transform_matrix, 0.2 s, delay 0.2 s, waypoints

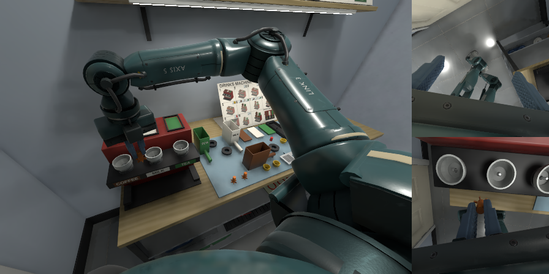R 438 -50 259, 14 2 -99, 11 -99 0, 12. L 340 400 349, 0 -1 -100, 65 -76 1, 110. Base. Head -34 38. Camera 101 -48 528, 65 -44 -62, -56 -83 0
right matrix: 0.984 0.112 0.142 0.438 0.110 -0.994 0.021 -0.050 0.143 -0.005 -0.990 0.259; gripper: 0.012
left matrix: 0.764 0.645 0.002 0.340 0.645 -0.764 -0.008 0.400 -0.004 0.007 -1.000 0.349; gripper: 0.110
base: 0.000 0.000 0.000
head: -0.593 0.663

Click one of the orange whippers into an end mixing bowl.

right matrix: 0.974 -0.164 0.155 0.493 -0.163 -0.986 -0.016 -0.003 0.155 -0.010 -0.988 0.249; gripper: 0.000
left matrix: 0.771 0.637 0.001 0.339 0.637 -0.771 -0.009 0.400 -0.005 0.008 -1.000 0.349
base: 0.000 0.001 0.001
head: -0.591 0.662
